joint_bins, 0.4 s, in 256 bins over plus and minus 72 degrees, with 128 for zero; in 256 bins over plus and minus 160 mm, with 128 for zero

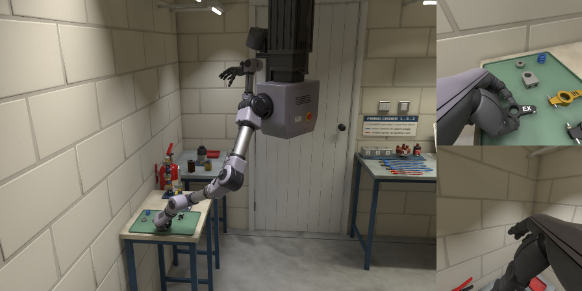R joints 61 -20 117 -5 -110 26, 579 -122 691, 45 50 -74, 89 -24 38, 96, tips 15 -12 123, 26 105 124, 5 106 125, -16 106 122, -40 102 103. L joints -22 38 80 32 -20 56, 353 538 19, 27 -38 -88, -69 -72 9, 11, tips 14 -27 124, 22 -63 125, 5 -44 71, -11 -40 63, -27 -38 58. Torso joints 681. Base. Camera -1016 1383 912, 71 -64 -28, -67 -74 -2

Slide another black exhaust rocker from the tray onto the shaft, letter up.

128 128 128 128 128 128 255 128 128 128 128 128 128 128 128 128 128 128 128 128 128 128 114 144 150 112 121 162 0 128 126 128 128 130 128 128 128 124 128 128 125 128 128 127 128 128 128 128
